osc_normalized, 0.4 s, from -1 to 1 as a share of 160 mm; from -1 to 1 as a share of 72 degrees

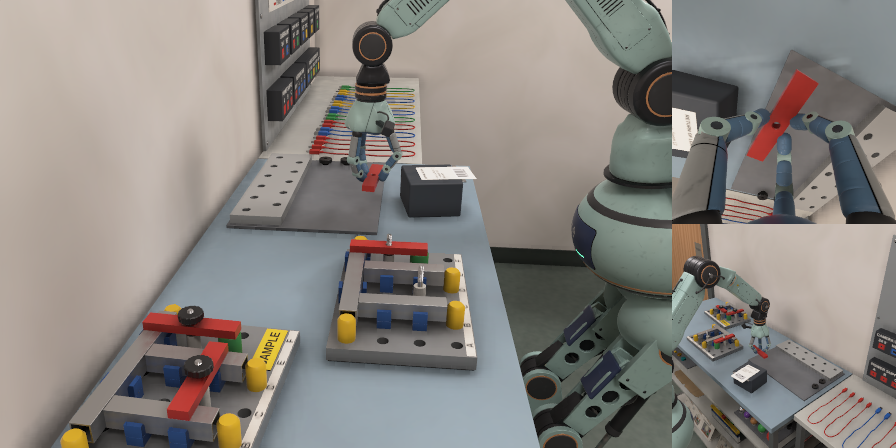R 499 41 949, 1 0 -100, 100 -9 1, 24, tips 0 -27 146, 13 9 145, -15 9 145. Base. Camera 425 1221 1370, 11 -91 -41, -99 -12 0

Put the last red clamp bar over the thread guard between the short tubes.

[-0.135, 0.535, 0.159, 0.003, 0.014, 0.017, 0.89, 0.000, 0.000, 0.000, -0.024, 0.015, -0.005, 0.029, 0.009, -0.006, 0.000, 0.000, 0.000]
